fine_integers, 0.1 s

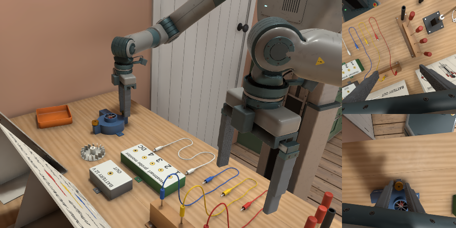R 583 -262 854, 0 0 -100, -3 100 0, 36. L 579 428 1036, 0 0 -100, 0 100 0, 128. Base. Camera 915 746 1396, -42 -78 -46, -89 45 5
58273,-26210,85374,483,-31382,-48,3605,57888,42808,103623,6,-31389,27,12800,0,0,0

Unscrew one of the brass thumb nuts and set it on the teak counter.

58248,-26200,85355,-9774,-29872,12,3604,57873,42787,103639,5,-31396,24,12800,1,-1,-2
